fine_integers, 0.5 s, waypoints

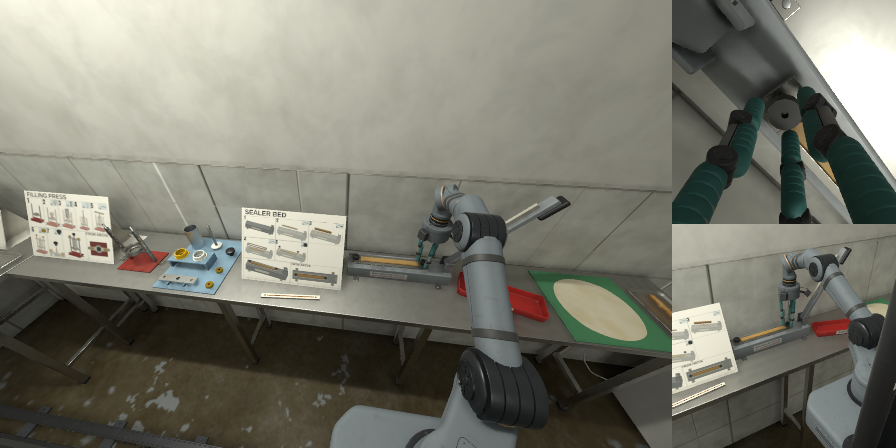R 679 -95 94, 0 0 -100, -100 -9 0, 35. Camera 25 180 775, 77 10 -63, 13 -99 0
67925,-9539,9393,23147,-21223,-20,3452

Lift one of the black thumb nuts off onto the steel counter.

67782,-9564,9419,7594,-30400,29,3456
